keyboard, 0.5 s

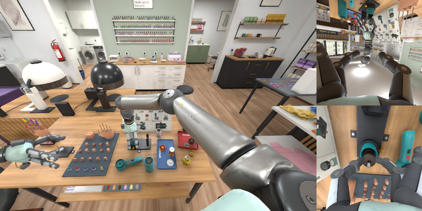R -178 626 474, 1 100 -1, 21 -1 -98, 24, tips 0 -22 144, 23 98 133, 0 19 145, -23 95 135. L -453 435 290, 78 34 52, -55 0 83, 44, tips 0 31 145, 23 -101 131, 0 -30 147, -23 -101 131. Base. Head -24 36. Camera 728, 0 59 80, 100 0 0

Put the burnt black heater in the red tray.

R> r48 w1 x16 thumb 0 2 -2 index 0 -5 4 middle 0 -2 -6 ring 0 -5 5
